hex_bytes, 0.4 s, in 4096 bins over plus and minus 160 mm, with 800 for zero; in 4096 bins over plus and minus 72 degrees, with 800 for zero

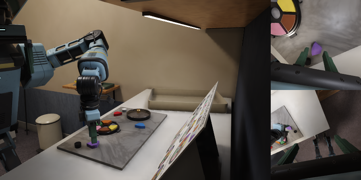R -342 81 493, 0 100 0, -63 0 -77, 110. L -171 367 661, 0 100 0, 37 0 -93, 44. Base. Camera 1200, 0 26 96, 100 1 0

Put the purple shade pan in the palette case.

8008008008008008000007F481A8097F880A7FB9A2800800800
